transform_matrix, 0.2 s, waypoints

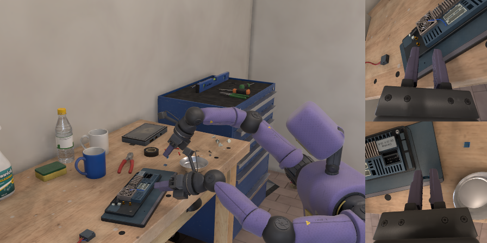R 493 -365 979, 45 -32 -83, -60 -80 -1, 10. L 559 -155 961, 75 -58 -32, -62 -45 -65, 19. Camera 747 848 1518, -23 -92 -32, -97 24 1
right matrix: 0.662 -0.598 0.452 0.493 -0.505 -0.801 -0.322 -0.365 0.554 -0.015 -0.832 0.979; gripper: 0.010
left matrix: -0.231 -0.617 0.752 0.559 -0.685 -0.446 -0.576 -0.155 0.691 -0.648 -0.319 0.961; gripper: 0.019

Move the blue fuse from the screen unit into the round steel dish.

right matrix: 0.666 -0.647 0.371 0.449 -0.572 -0.763 -0.303 -0.385 0.479 -0.010 -0.878 0.975; gripper: 0.000
left matrix: -0.296 -0.695 0.656 0.542 -0.602 -0.397 -0.693 -0.151 0.741 -0.600 -0.301 0.973
